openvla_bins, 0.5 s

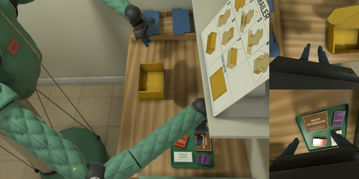R 296 201 1166, 11 60 79, -8 80 -59, 110. L 78 -279 1484, 42 63 65, -30 77 -55, 27. Base. Camera 1161, -12 -60 -79

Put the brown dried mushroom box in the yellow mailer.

156 148 132 128 129 129 254 128 128 128 128 128 128 62 128 128 128
